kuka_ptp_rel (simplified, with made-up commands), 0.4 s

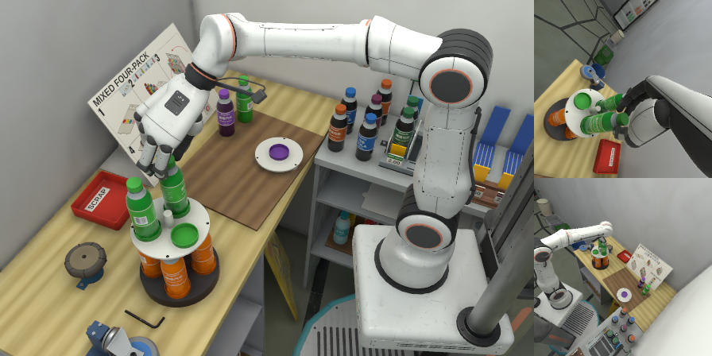R joints 20 0 101 22 69 -119, 610 -62 355, 28 -14 -95, 52 85 3, 33, tips 20 40 176, 34 95 177, 9 94 178, -14 61 81, -31 59 73. Torso joints 528. Camera 360 670 1125, 4 -67 -74, -100 -6 0

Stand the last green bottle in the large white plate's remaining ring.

GRIP(39.4)
SET_thumb({thumb_x 0.5, thumb_y -1.2, thumb_z 0.0})
SET_ring({ring_x -0.4, ring_y -2.1, ring_z 7.9})
SET_little({little_x 1.6, little_y -3.3, little_z 8.0})
